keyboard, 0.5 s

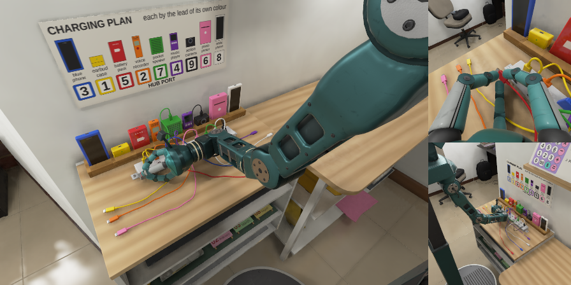R -201 541 462, -87 48 -4, 27 55 79, 11, tips 0 -10 150, 13 8 151, -14 8 151. Base. Camera 592, 1 67 74, 100 -1 0

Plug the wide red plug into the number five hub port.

> a1 f4 w3 x11
